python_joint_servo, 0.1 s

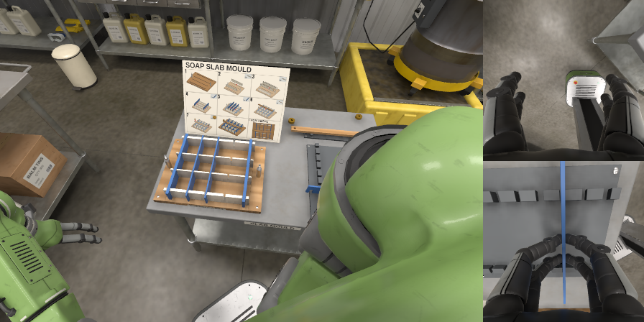R joints 72 -28 74 55 136 126 -76, 198 -554 52, 0 -1 -100, -77 64 0, 0, tips 18 -6 146, 18 7 146, -18 7 146, -18 -7 146. L joints 10 -17 72 59 118 150 -162, 477 267 128, 0 0 -100, 0 -100 0, 126, tips 18 74 147, 18 -74 147, -18 -74 147, -18 74 147. Torso joints 741. Base. Head -33 55. Camera 92 -41 769, 48 -31 -82, -55 -84 0
right.servo_j([1.254, -0.491, 1.295, 0.962, 2.369, 2.194, -1.332])
right.gripper.move(0.000)
right.move_thumb(0.018, -0.006, 0.146)
right.move_index(0.018, 0.007, 0.146)
right.move_middle(-0.018, 0.007, 0.146)
right.move_ring(-0.018, -0.007, 0.146)
left.servo_j([0.176, -0.299, 1.252, 1.029, 2.059, 2.622, -2.830])
left.gripper.move(0.126)
left.move_thumb(0.018, 0.074, 0.147)
left.move_index(0.018, -0.074, 0.147)
left.move_middle(-0.018, -0.074, 0.147)
left.move_ring(-0.018, 0.074, 0.147)
torso.move(0.741)
base.move(0.000, 0.000, 0.000)
head.move(-0.579, 0.964)

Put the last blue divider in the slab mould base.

right.servo_j([1.253, -0.516, 1.391, 0.953, 2.302, 2.297, -1.389])
right.move_thumb(0.018, 0.026, 0.123)
right.move_index(0.018, -0.038, 0.109)
right.move_middle(-0.018, -0.037, 0.110)
right.move_ring(-0.018, 0.035, 0.110)
